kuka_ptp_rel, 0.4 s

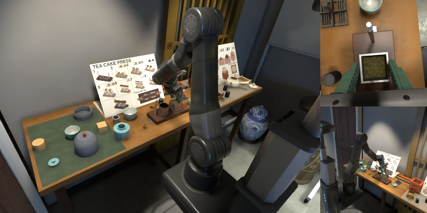R joints 6 29 105 -32 48 -75, 468 -185 894, 1 -39 -92, -100 -2 0, 51. Torso joints 378. Base. Camera -210 476 1472, 64 -52 -56, -59 -81 7

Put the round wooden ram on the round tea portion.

PTP_REL {A1 -4.49, A2 -3.51, A3 -2.26, A4 1.22, A5 3.26, A6 -6.87}
